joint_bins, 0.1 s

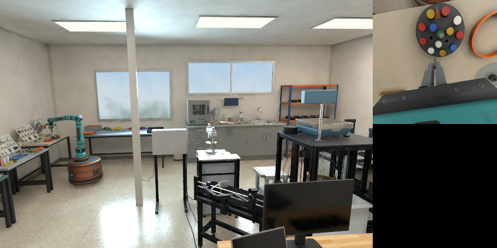R joints 25 -6 104 0 81 -16, 542 -226 128, 0 -1 -100, 16 99 -1, 7. Base. Camera -508 4426 897, -33 -93 -16, -94 33 -1

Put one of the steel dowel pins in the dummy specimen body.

126 126 133 128 125 130 0 128 128 128
